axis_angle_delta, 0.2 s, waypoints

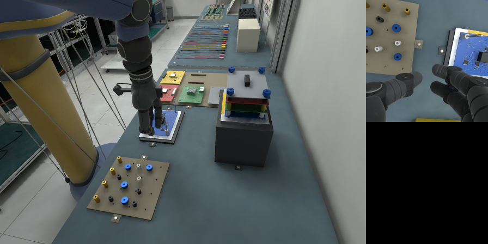R 490 -525 131, -2 8 -100, 22 97 7, 13, tips 0 -18 176, 15 17 179, -15 17 178. Base. Camera 570 -1029 538, 3 78 -62, 99 -10 -7

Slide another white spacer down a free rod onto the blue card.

position: -2.3 -4.8 0.0; rotation: -0.12 -0.04 0.99 18.7; gripper: 1.3; thumb: 0.0 0.0 0.0; index: 0.0 0.0 0.0; middle: 0.0 0.0 0.0
base: 0.0 0.0 0.0
